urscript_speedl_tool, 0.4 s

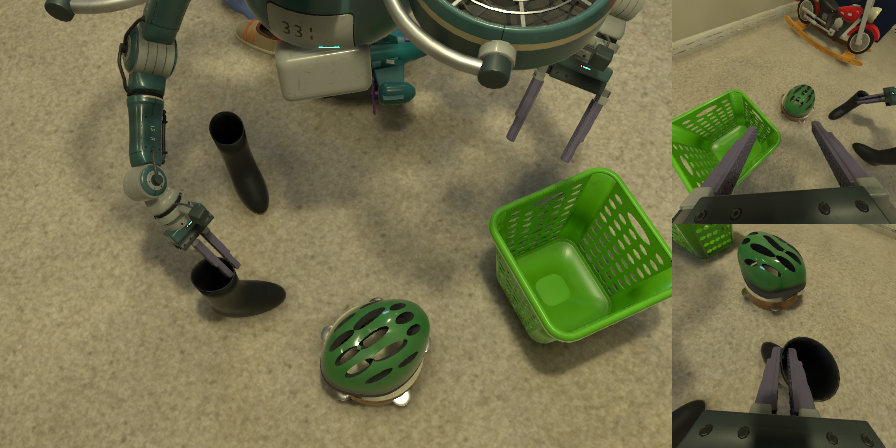R -261 1164 425, 51 76 -40, -57 -4 -82, 10. L 266 901 521, -38 70 -61, -92 -26 28, 80. Camera 1344, -5 92 40, 100 5 0

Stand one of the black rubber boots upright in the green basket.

speedl(in_tool([0.049, -0.010, -0.035, 0.04, 0.00, -0.07]), a=5) # right
rq_move(232) # right
speedl(in_tool([0.000, 0.002, 0.003, -0.01, 0.00, 0.01]), a=5) # left
rq_move(0) # left
